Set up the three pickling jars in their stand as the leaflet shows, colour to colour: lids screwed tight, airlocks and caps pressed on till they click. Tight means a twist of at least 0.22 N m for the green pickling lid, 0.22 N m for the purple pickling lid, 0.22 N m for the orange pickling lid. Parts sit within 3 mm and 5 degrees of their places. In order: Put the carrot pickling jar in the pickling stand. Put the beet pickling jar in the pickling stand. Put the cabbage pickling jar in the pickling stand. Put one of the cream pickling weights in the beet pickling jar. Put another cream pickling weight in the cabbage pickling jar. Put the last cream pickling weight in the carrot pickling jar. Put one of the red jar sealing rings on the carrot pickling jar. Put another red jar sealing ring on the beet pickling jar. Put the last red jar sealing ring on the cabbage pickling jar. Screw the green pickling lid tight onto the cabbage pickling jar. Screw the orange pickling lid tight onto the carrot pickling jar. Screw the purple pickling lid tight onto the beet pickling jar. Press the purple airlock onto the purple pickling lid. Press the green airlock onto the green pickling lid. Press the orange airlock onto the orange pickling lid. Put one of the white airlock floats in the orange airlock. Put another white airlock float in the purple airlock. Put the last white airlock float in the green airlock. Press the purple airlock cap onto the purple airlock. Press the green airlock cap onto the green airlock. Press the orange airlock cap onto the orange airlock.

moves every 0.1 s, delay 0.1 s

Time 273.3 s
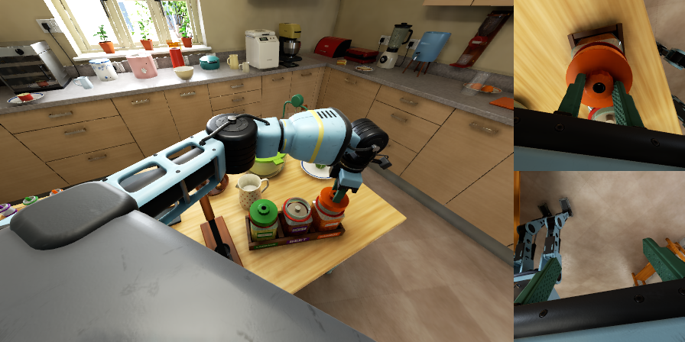C544 R632570229490597480590500456110e632526164 L567612331500600500472500404037e490550319 E526544

L500508500
L500507500
hold
hold
L500502501
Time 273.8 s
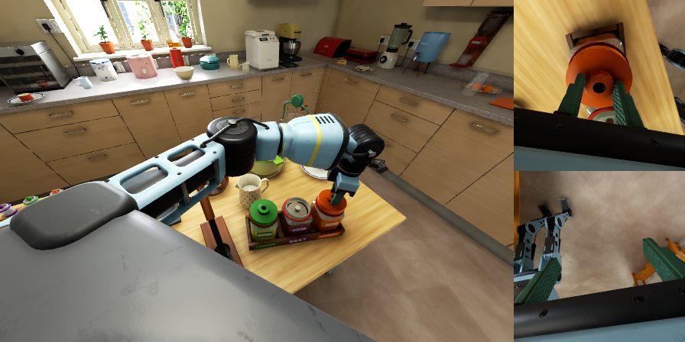C544 R632570230490597480590500456110e632526164 L567614330500600500472500404037e490552319 E526544

hold
L500502501500503500500
L500502501500522500500
L500502501500543500500
L500502501500552500500
L500502502500554500500
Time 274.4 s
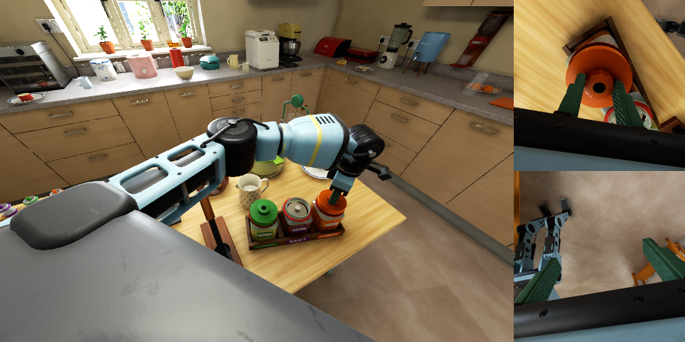C544 R632570229490597480590500456110e632526164 L567615330500600500435500424037e490552319 E526544

L500502502500555500500
L500502502500555500500
L500502501500555500500
L500502502500554499500
L501502502500554499500
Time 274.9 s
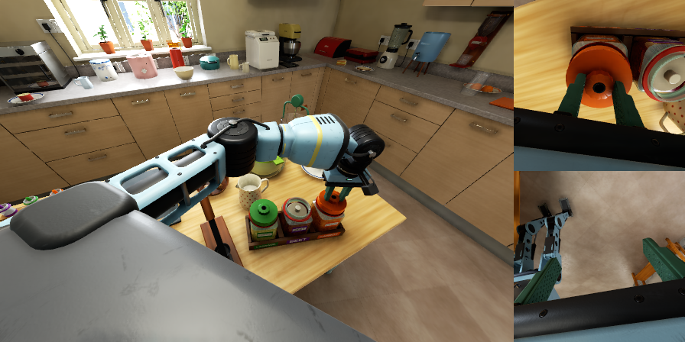C544 R632570229490597480590500456110e632526164 L566615330500600500401499515037e490552319 E526544

L501502502500554499500
L501502501500555499500
L501502501500555499500
L502502501500555499500
L502502501500554499500
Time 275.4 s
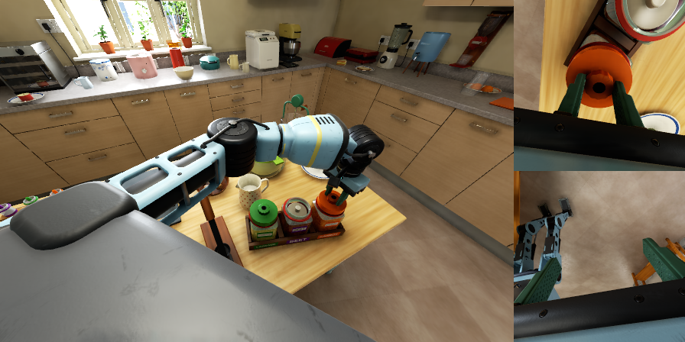C544 R632570229490597480590500456110e632526164 L566615330499600500460500592037e490552319 E526544

L502502501500554499500
L501502501500555499500
L501502500500555499500
L501502500500554499500
L502502500499554500500
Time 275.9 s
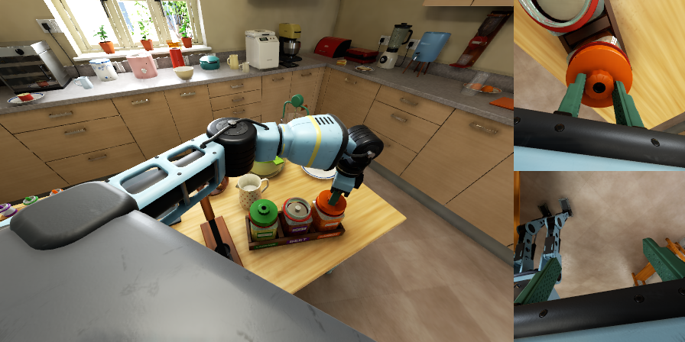C544 R632570229490597480590500456110e632526164 L566615331500600501556500583037e489552319 E526544

L502502500499555500500
L501502500500555499500
L501502500500555499500
L501502500500555500500
L501502500500555500500
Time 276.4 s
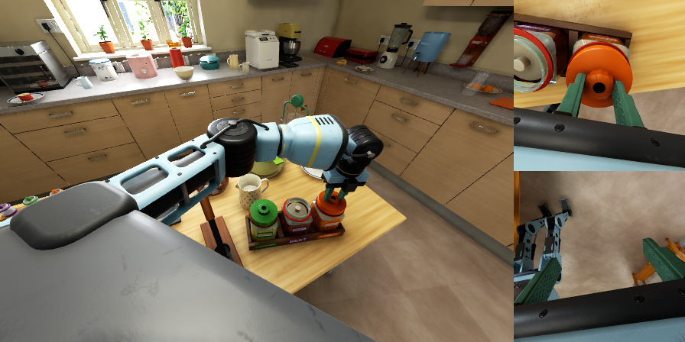C544 R632570229490597480590500456110e632526164 L566615331500600501600500496037e490553319 E526544

L501502500500554500500
L501502500499554500500
L501502500499555500500
L500502500500551499500
L500502500500532499500
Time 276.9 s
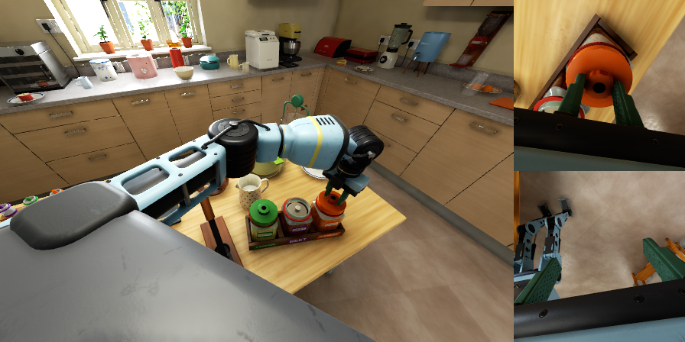C544 R632570229490597480590500456110e632526164 L567616331499600500550500413037e490553318 E526544

L500502500500512500500
hold
hold
L500501500500500500510
L500499501500499500500
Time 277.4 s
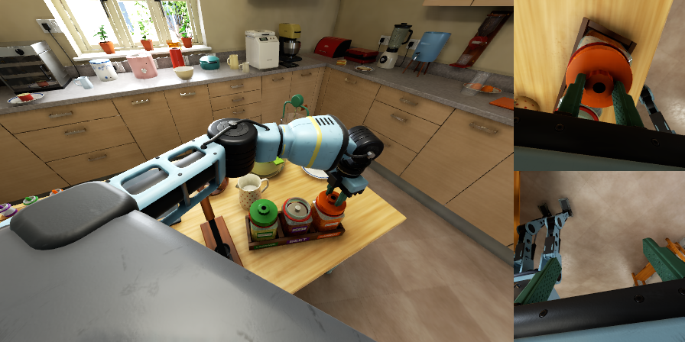C544 R632570229490597480590500456110e632526164 L567616331500600501533501405037e490553319 E526544

L500498501500493500500
L500497500500483500500
L500498499500467500500
L500499500500453500500
L500500500500447500500
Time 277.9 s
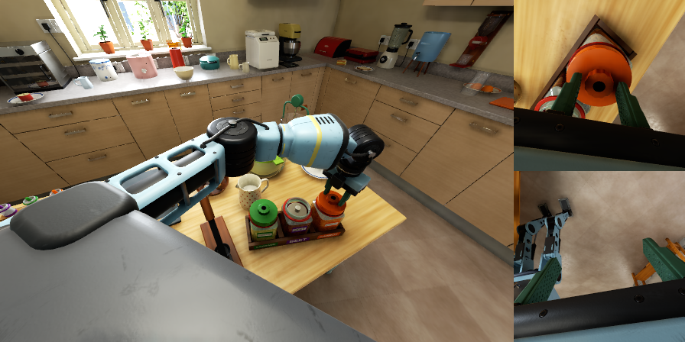C544 R632570229490597480590500456110e632526164 L567615331500600501564500424047e489552319 E526544

L500501500500446500500
L500501500500445500500
L500500500500446500500
L500500500499446500500
L500500500499446500500
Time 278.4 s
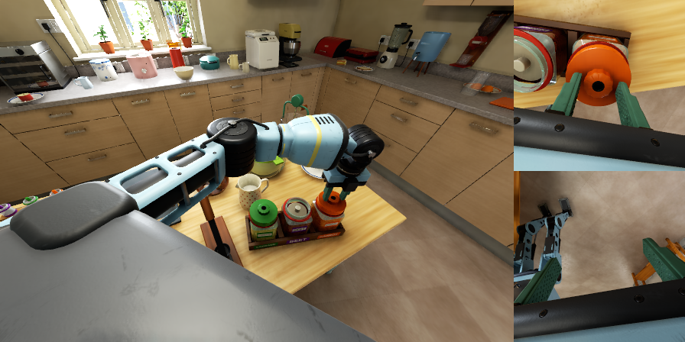C544 R632570229490597480590500456110e632526164 L567615331500600501599500514047e489552319 E526544

L500500500500445501500
L500500500500446501500
L500500500500446500500e500496500
L500501500501446500500
L500500500501445500500
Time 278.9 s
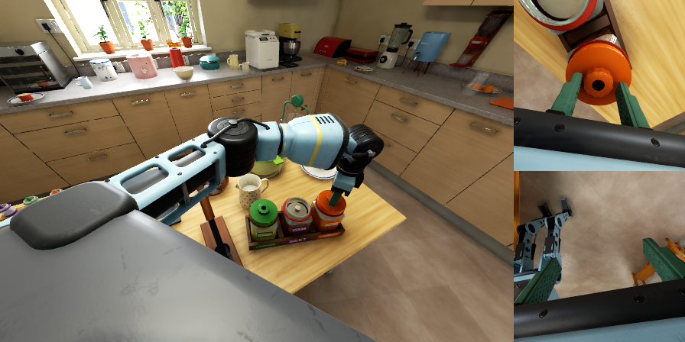C544 R632570230490597480590500456110e632526164 L567615331500600500540500592047e490552319 E526544

L500501499500447500500
L500501500500461500500
L500501500500476500500
L500501500500488500500
hold
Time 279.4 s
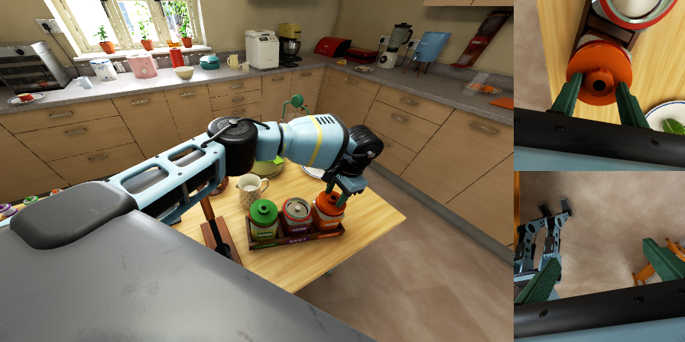C544 R632570230490597480590500456110e632526164 L567615331500600501469500595047e490552319 E526544

hold
L500501500500500500482
hold
L500500500
hold
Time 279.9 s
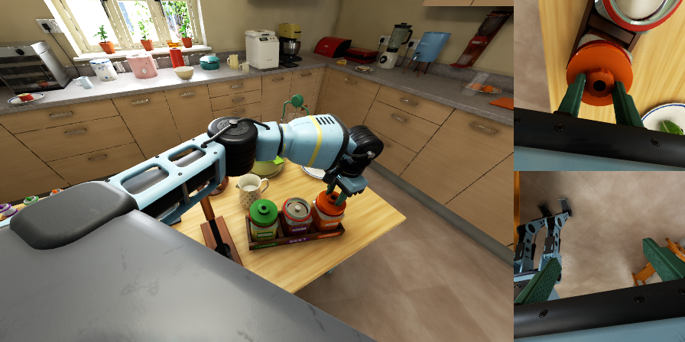C544 R632570230490597480590500456110e632526164 L567615331500600500467500594037e490552319 E526544

L500500500500504500500
L500500500500520500500
L500500500500537500500
L500500501500545500500
L500500501500546500500
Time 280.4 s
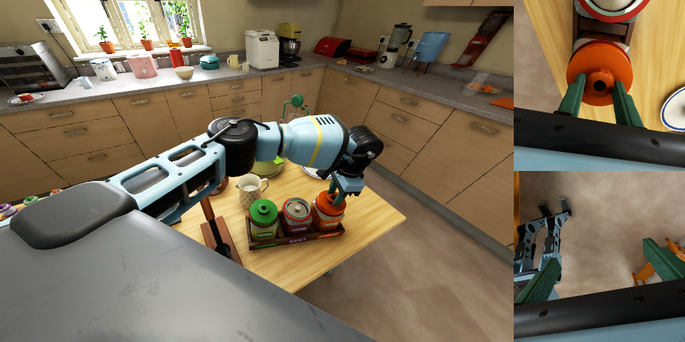C544 R632570230490597480590500456110e632526164 L567616331500600500505500600037e490552319 E526544

L500500501500546500500
L500500501500546500500
L500500501500546500500
L500500501500547500500
L500501501500547500500
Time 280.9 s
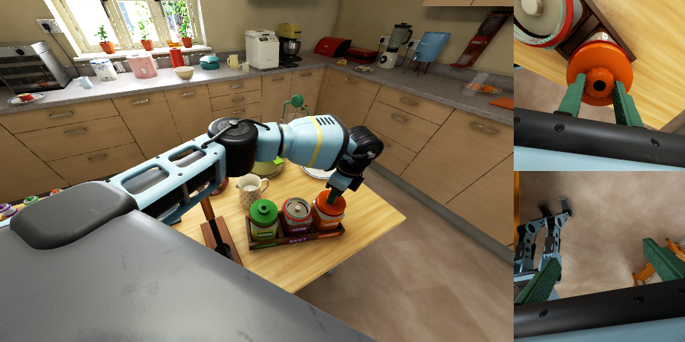C544 R632570230490597480590500456110e632526164 L567616331500600500579500561037e490552319 E526544

L500501501500547500500
L500501501500546500500
L500501502500545500500
L501500502500537500500
L501500502500529500500
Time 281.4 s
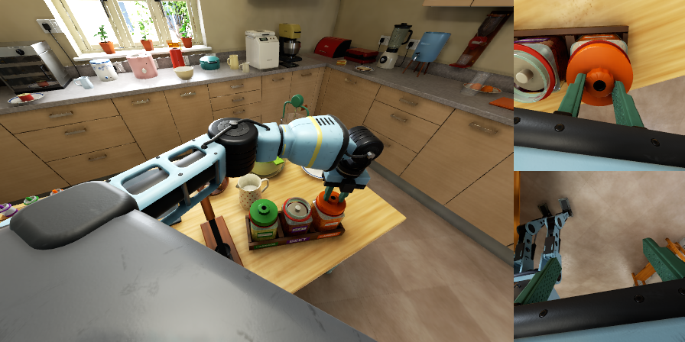C544 R632570230490597480590500456110e632526165 L566616331500600500598500480037e490552319 E526544

L501501501500522499500
L500501501500516499500
L500500501500513500500
L501500501500511500490
L501500500500508500500
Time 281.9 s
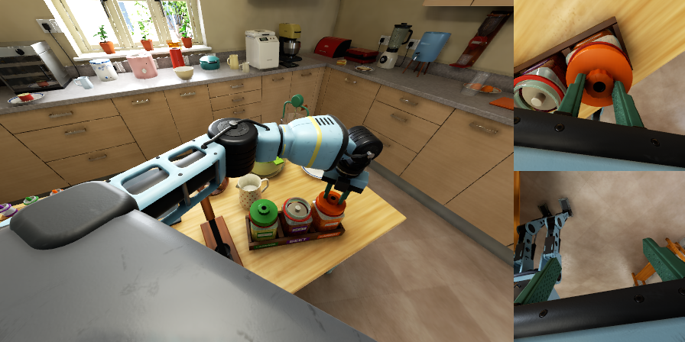C544 R632570230490597480590500456110e632526164 L566616331500600500586500449037e490553319 E526544

hold
hold
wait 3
L500500500500501500513
hold
hold
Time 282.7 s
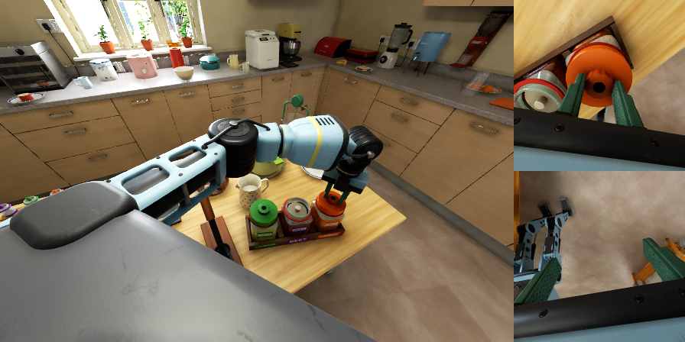C544 R632570230490597480590500456110e632526164 L567616331500600500584500445042e490553318 E526544

hold
L500497500
L500490500
L496485501500499500509
L490483502500496500500
